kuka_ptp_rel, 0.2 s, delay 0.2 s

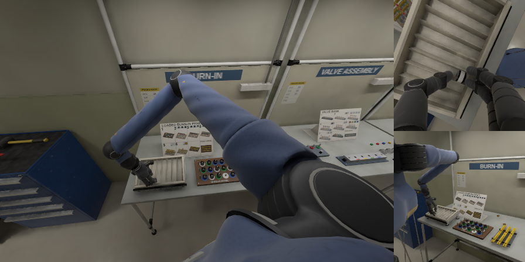R joints 93 15 -124 103 -74 -9 9, 682 -92 99, 7 -28 -96, -98 17 -12, 28, tips 0 -26 177, 15 24 178, -15 24 178. Torso joints 922. Base. Camera 128 -55 888, 62 -45 -64, -59 -81 0

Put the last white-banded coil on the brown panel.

PTP_REL {A1 0.15, A2 0.44, A3 -0.06, A4 -0.81, A5 0.21, A6 0.26, A7 -1.26}
GRIP(27.5)
